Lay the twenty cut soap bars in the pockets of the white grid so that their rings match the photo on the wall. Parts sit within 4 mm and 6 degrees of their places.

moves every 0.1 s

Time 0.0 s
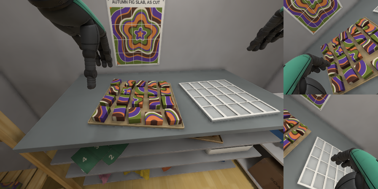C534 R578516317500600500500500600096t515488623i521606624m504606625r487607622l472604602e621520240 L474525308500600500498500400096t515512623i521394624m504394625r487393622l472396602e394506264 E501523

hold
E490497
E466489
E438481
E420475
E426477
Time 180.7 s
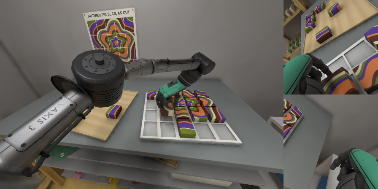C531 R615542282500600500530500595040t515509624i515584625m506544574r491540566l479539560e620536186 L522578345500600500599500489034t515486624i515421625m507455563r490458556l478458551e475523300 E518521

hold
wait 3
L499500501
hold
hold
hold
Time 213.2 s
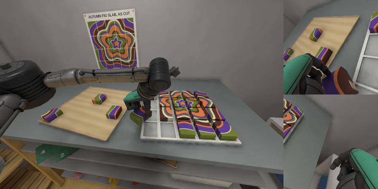C531 R615543282500600500530500595040t515509624i515584625m506544574r491540566l479539560e620537186 L495574330500600500573500431034t515487624i514421625m507455563r490457556l478458551e429524306 E518521

Re500500501 L553500488500461500500e581470496
L549504490500464500500e571484491
L542507491500470500500e559495490
Re500500499 L530512493500478499500e543500490
L520512495500485499500e529500492
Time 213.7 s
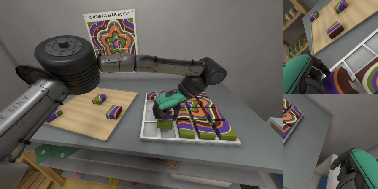C531 R615543283500600500530500595040t515509624i515584625m506544574r491540566l479539560e620537186 L518577325499600500598501482034t515487624i514421625m507455563r490457556l478458551e462516303 E518521

L510509498500492499500e515499494
Le505499498
hold
hold
Lt499487498i502512499
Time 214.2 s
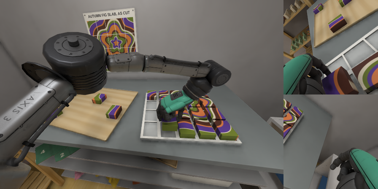C531 R615542282500600500530500595040t515509624i515584625m506544574r491540566l479539560e620537186 L520579324500600500599500489034t515487624i514421625m507455563r490457556l478458551e466515301 E518521

L500499499
L500499499
L500499499t501486498i501513498
hold
hold
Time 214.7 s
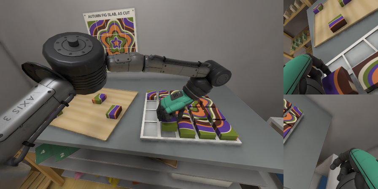C531 R615543282500600500530500595040t515509624i515584625m506544574r491540566l479539560e620537186 L521579324500600500599500489034t514486624i515421625m507455563r490457556l478458551e466515301 E518521

L500505499500498500500e503498498
L499512500500497500500e505498498
L499517500e506496496
L500516500e505496496
L500516499e506499497
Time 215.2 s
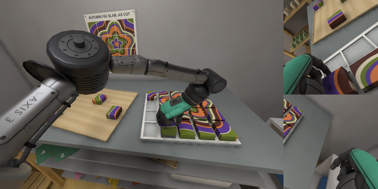C531 R615543283500600500530500595040t515509624i515584625m506544574r491540566l479539560e620537186 L521585324500600500600500491034t514486624i515421625m507455563r490457556l478458551e468515300 E518521

L500511500t502486498i501514498e502502500
L499508500e500503501
L499505500
hold
hold
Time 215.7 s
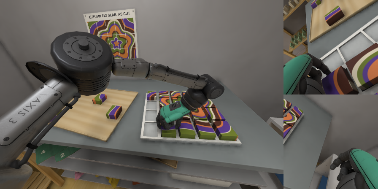C531 R615543282500600500530500595040t515509624i515584625m506544574r491540566l479539560e620537186 L520589324500600500600500491034t515486624i515421625m507455563r490457556l478458551e469515300 E518521

hold
L500501500t501490499i501510499
Lt500497500i500503500
Lt500501500i500499500
Lt500501500i500499500
Lt500502500i500498500
Lt500502500i500498500
Lt500502500
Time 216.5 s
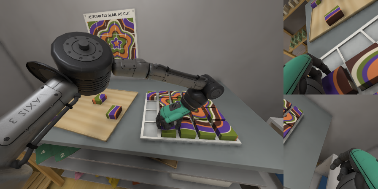C531 R615543282500600500530500595040t515509624i515584625m506544574r491540566l479539560e620537186 L520590324500600500600500491038t514489624i514417625m507455563r490457556l478458551e469516300 E518521

Lt500502500
L500498500t500503500
L500491499
L499483500
L493476503m500500501
L484474507500501500500t500499500m500501505r500501502l500501501
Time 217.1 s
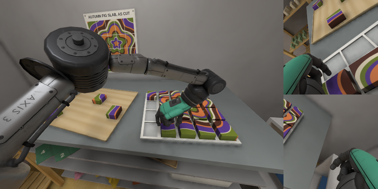C531 R615543282500600500530500595040t515509624i515584625m506544574r491540566l479539560e620537186 L519584324500600500600500491040t514491624i514417625m507455563r490457556l478458551e467513300 E518521

L469477514500503500500m500502507r500502506l501502505
L456484520500504500500m500501507r500502504l500501504e460484503
L444492526500504500500m500500506r500502506l500501503e452487503
L439497529500504500500r500501505l501502503e448491501
L436499530500505500500e448496500
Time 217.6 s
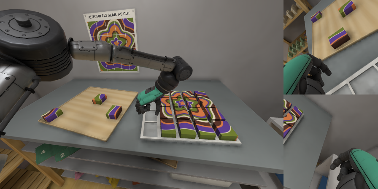C531 R615543282500600500530500595040t515509624i515584625m506544574r491540566l479539560e620537186 L497577335501600500599499485039t514490624i514417625m507456573r490460563l478461556e446506301 E518521

L436500530500505501500m500500501l501501502e447500497
L436500530500505501500r500500501l500500501e451501494
L437503529500504501500r500500501e454504492
L444505526500504500500t501499500l500499501e462505492
L452509522500504500500
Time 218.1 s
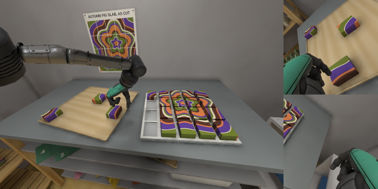C531 R615543282500600500530500595040t515509624i515584625m506544574r491540566l479539560e620537186 L465578350501600500597499477039t515490624i514417625m507456574r490460566l479462558e422507298 E518521

L465511517l500499501
L476512511501501501500
L489508506501501501500e492509501
Le496506501
L500500500
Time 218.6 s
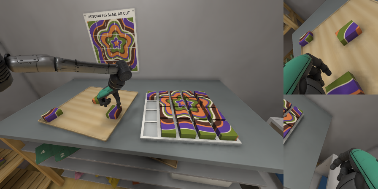C531 R615543282500600500530500595040t515509624i515584625m506544574r491540566l479539560e620537186 L454582355500600500597500474038t515490624i514417625m507456574r490460566l479461559e414511297 E518521

hold
L501500500t500502500i501497500
L502506500500499500500t500504500i501496500
L504512500500498500500
L504514500500498500500i500498500
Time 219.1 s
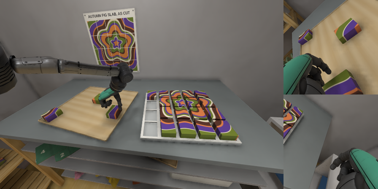C531 R615542282500600500530500595040t515509624i515584625m506544574r491540566l479539560e620537186 L455585355500600500597500476043t515493624i515413625m507456574r490460566l479461559e416512298 E518521

L503513500500498500500
L501511500
L500508500
L500504500
L500501500
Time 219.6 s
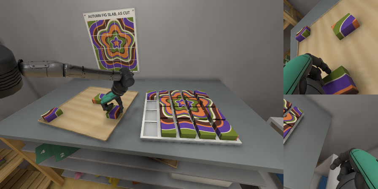C531 R615542282500600500530500595040t515509624i515584625m506544574r491540566l479539560e620537186 L456589356500600500597500477044t515494624i515413625m507456574r490460566l479461559e417514300 E518521

hold
hold
Lt500494500i500506500
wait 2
Lt500496500i500505500
Lt500496500i500505500
Lt500501500i500501500
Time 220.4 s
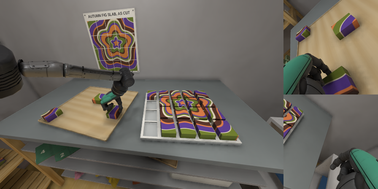C531 R615542282500600500530500595040t515509624i515584625m506544574r491540566l479539560e620537186 L456589356500600500597500477036t515488624i515419625m507456574r490460566l479461559e417514300 E518521

Lt500495500i500505500r500500499
Lt501489499i501510499m500500497r500500497l500500498
Lt501485498i501514498l501500497
Lm500500497r500500497
L500496500t501484498i501515498m500500497r500500497l501499497
L500489500m500500497r500500497
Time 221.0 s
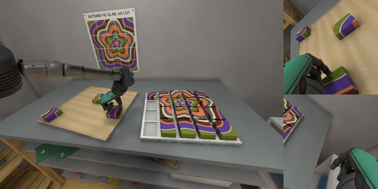C531 R615542282500600500530500595040t515509624i515584625m506544574r491540566l479539560e620537186 L456589355500600500597500477033t515486624i515421625m507456569r490460561l479460555e417514299 E518521

L501480499m500500497r500500497l500500498
L503472499m500500497r500500497l500500498
L512469497500499500500
L528470495500498500500m500500497r500499498l500499498
L544478493500497500500
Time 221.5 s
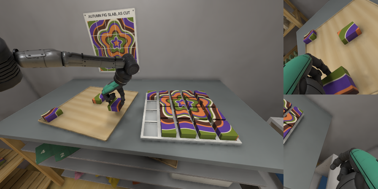C531 R615542282500600500530500595040t515509624i515584625m506544574r491540566l479539560e620537186 L463575354500600500598500478033t515486624i515421625m507456565r490460558l479460552e419510299 E518521

L557487491500496500500
L563495489500495500500t500485498m500499498r499499499l500499499e552498510
L565499489500495500500e558501508
L560502490500496500500e556505505
L552507490500496500500r500499499e548509502
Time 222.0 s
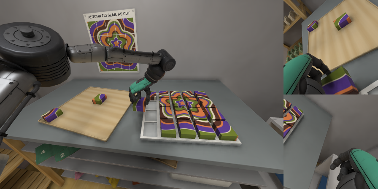C531 R615543282500600500530500595040t515509624i515584625m506544574r491540566l479539560e620537186 L494574349499600500599500486033t515486624i515421625m507455563r490459557l478458551e445510303 E518521

L541510493
L528512495500498499500
L516510497
hold
L501500500
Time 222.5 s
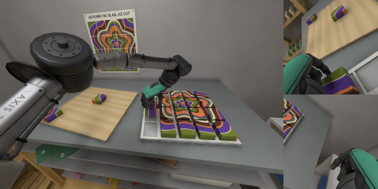C531 R615543282500600500530500595040t515509624i515584625m506544574r491540566l479539560e620537186 L505579347500600500599500489033t515486624i515421625m507455563r490458556l478458551e458515304 E518521

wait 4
L499499500
hold
hold
hold
L499506500
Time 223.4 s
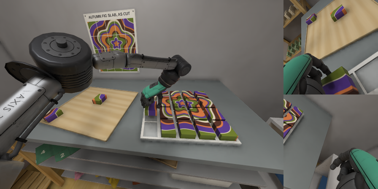C531 R615543282500600500530500595040t515509624i515584625m506544574r491540566l479539560e620537186 L505579347500600500599500489033t515486624i515421625m507455563r490458556l478458551e457515304 E518521

L499512501500499500500
L499516500
L499516500
L499515500
L500512500
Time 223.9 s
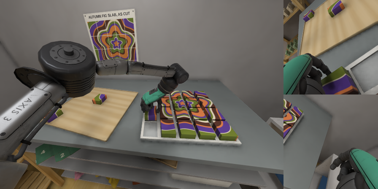C531 R615543282500600500530500595040t515509624i515584625m506544574r491540566l479539560e620537186 L504587348500600500599500490033t515486624i515421625m507455563r490458556l478458551e458519305 E518521

L500508500
L500506499
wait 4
L500501500t501493500i501507500
Lt501500500i500501500
Lt500501500i500499500
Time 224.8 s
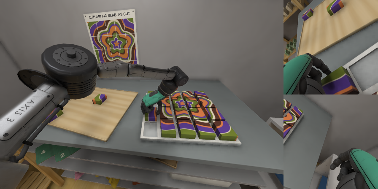C531 R615543283500600500530500595040t515509624i515584625m506544574r491540566l479539560e620537186 L504589348500600500599500490035t515488624i515420625m507455563r490458556l478458551e458520305 E518521

Lt500502500i500499500
Lt500502500i500498500
Lt500502500i500498500
Lt500502500
hold
L500495500
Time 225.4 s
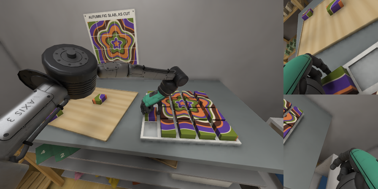C531 R615543282500600500530500595040t515509624i515584625m506544574r491540566l479539560e620537186 L504590347500600500599500490038t515490624i515417625m507455563r490458556l478458551e458520305 E518521

L500487500
L496479502m500500501r500500501l500500501
Re500501500 L488473506500501500500m500501505r500500503e490484497
L475475513500502500500t500499500m500502507r500501503l501502505e482484498
L461481520500503500500m500502508r500502507l500501503e470487499
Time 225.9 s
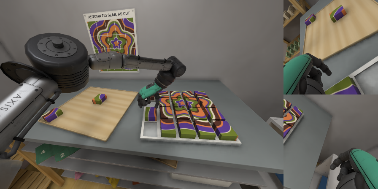C531 R615543282500600500530500595040t515509624i515584625m506544574r491540566l479539560e620537186 L500579350501600500599499488039t515491624i515417625m507457567r490458559l478459553e453514304 E518521

L449489527500503500500m500500506e462494501
L441495531500504500500m500499504l501502503e460496500
L436499533500504500500r500500502l501502503e460499499
L435500533500504500500r500500502l501501503e461501497
L436500534500504500500m500500501e464503495
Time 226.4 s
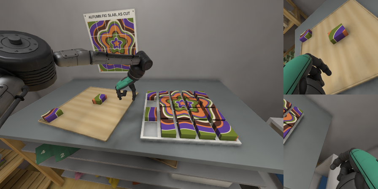C531 R615543282500600500530500595040t515509624i515584625m506544574r491540566l479539560e620537186 L470577366501600500598499482038t515490624i515417625m507456573r490460565l479461558e434513304 E518521

L436501534500504501500l500500501e471505496
L436500534501504501500l500500501e470512497
L436500534501504500500
L440503532501504500500
L447507529501504501500e485518501
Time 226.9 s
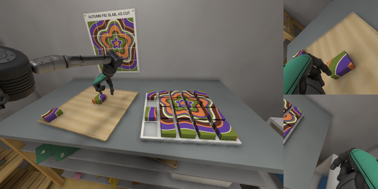C531 R615543282500600500530500595040t515509624i515584625m506544574r491540566l479539560e620537186 L438577383501600499597499475038t515490624i515417625m507457574r490460566l479461559e420518302 E518521

L458511523501503501500
L470514516
L483509510501501500500
L493505503
hold
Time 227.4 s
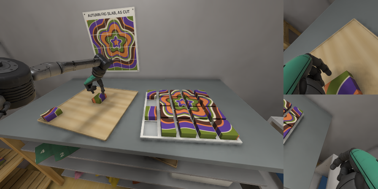C531 R615542282500600500530500595040t515509624i515584625m506544574r491540566l479539560e620536186 L424581390500600500596500472038t515490624i515417625m507457574r490460566l479461559e417523302 E518521

hold
hold
hold
L500500500
L501500500
hold
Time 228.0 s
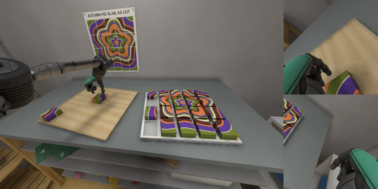C531 R615542282500600500530500595040t515509624i515584625m506544574r491540566l479539560e620536186 L424581390500600500596500472038t515490624i515417625m507457574r490460566l479461559e417523303 E518521

hold
hold
L499506499t500503500i500497500
L499512499t500504500i500496500
L499515500
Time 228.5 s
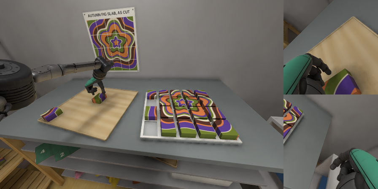C531 R615542282500600500530500595040t515509624i515584625m506544574r491540566l479539560e620536186 L424584390500600500596500472042t515492624i515414625m507457574r490460566l479461559e417524303 E518521

L500513500
L500511500
L500507500
L500503500
hold
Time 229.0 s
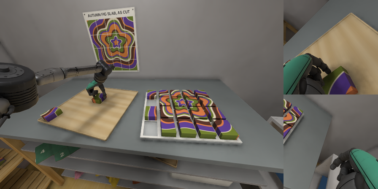C531 R615542282500600500530500595040t515509624i515584625m506544574r491540566l479539560e620536186 L424589390500600500596500472044t515493624i515413625m507457574r490460566l479461559e417526303 E518521

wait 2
Lt500494500i500505500
hold
Li500505500
Lt500496500i500505500
Lt500497500i500505500
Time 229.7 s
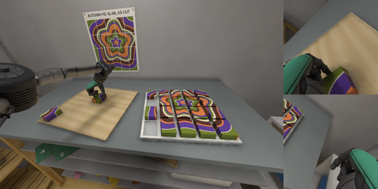C531 R615542282500600500530500595040t515509624i515584625m506544574r491540566l479539560e620536186 L424589390500600500596500472035t514488624i515419625m507457574r490460566l479461559e417526303 E518521

Lt500501500i500501500
Lt501495500i501505500m500500499r500500499
Lt501489499i501510499m500500497r500500497l500499498
Lt501485498i501514498l501500497
Lm500500497r500500497l501499497
L500496500t501485498i502515498m500500497r500500497l501499498
L500488500i502515498m500500497r500500497l501500498
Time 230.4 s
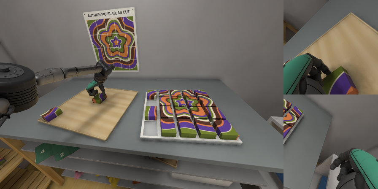C531 R615542282500600500530500595040t515509624i515584625m506544574r491540566l479539560e620536186 L424588390500600500596500472033t515486624i515421625m507456570r490460562l479460556e417526303 E518521

L502478499m500500497r500500497l500500498
L504469497m500500497r500500497l500500498
L513467489500499500500
L527471477500498500500m500500497r500499498l500499498
L542480466500498500500
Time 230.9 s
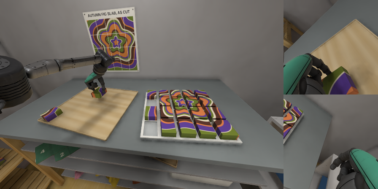C531 R615542282500600500530500595040t515509624i515584625m506544574r491540566l479539560e620536186 L430575385500600500596500473033t515486624i515421625m507456566r490460558l479460553e415521301 E518521

L551489459500497500500e500487496
L555495455499496500500m500499498r500499499l500499499e506489499
L556498453499496500500e511489501
L556500453499496500500
L557500453499497500500r499499499e522489504
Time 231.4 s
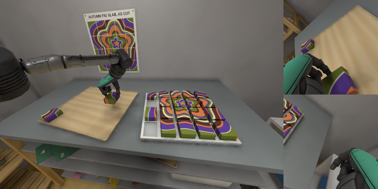C531 R615543282500600500530500595040t515509624i515584625m506544574r491540566l479539560e620537186 L457573364500600501598500479033t515486624i515421625m507455563r490459557l478458552e418516301 E518521

L558500453499496500500e528487504
L558500453499496500500e534480501
L557500453499496499500e539480500
L556501453499496499500e544477496
L553503456499497500500e547478493
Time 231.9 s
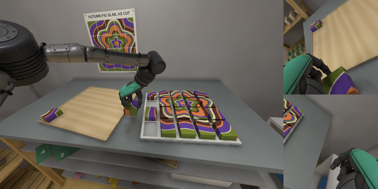C531 R615543282500600500530500595040t515509624i515584625m506544574r491540566l479539560e620537186 L485574340500600501599500485033t515486624i515421625m507455563r490458556l478458551e436507301 E518521

L547506462499497500500e543486494
L537510469499497500500e533498498
L526514478499498499500e525503500
L515511487e516499498
L506505495e508498498
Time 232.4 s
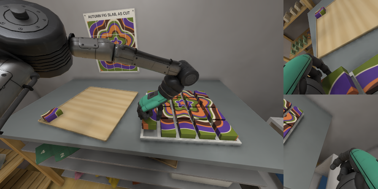C531 R615543282500600500530500595040t515509624i515584625m506544574r491540566l479539560e620537186 L502579326499600500599501489033t515486624i515421625m507455563r490458556l478458551e451504299 E518521

Le502499499
hold
L500499500
L500503500
L499509500500499500500
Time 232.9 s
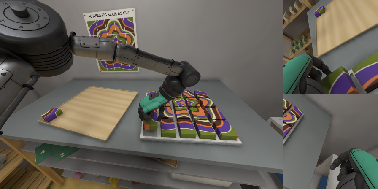C531 R615542282500600500530500595040t515509624i515584625m506544574r491540566l479539560e620537186 L502579326500600500599500489033t515486624i515421625m507455563r490458556l478458551e452504299 E518521

L499514500
L499517500
L500517499
L500514499
L500510499
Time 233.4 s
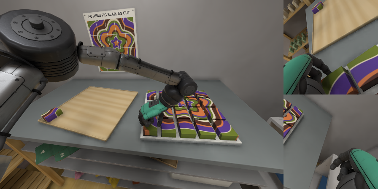C531 R615542282500600500530500595040t515509624i515584625m506544574r491540566l479539560e620537186 L502587326500600500599500490033t515486624i515421625m507455563r490458556l478458551e453507301 E518521

L500507500
L500504500
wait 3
L500500500
hold
hold
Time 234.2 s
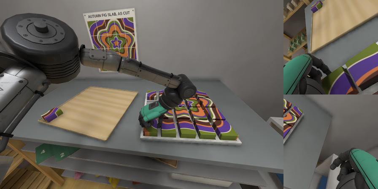C531 R615542282500600500530500595040t515509624i515584625m506544574r491540566l479539560e620537186 L502589326500600500599500489034t515486624i515420625m507455563r490458556l478458551e453508302 E518521

L500500500
Lt501491499i500509499
Lt500498500i500502500
Lt500501500i500499500
Lt500502500i500499500
Lt500502500i500498500
Lt500502500
Lt500502500
hold
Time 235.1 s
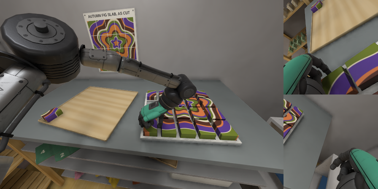C531 R615542282500600500530500595040t515509624i515584625m506544574r491540566l479539560e620537186 L502589326500600500599500489038t515489624i515417625m507455563r490458556l478458551e454508302 E518521

L500497500t500502500
L500490500
L498482502
L492475508500501500500m500501503r500501502l500501501
L483474518t500499500m500501507r500501504l501503503
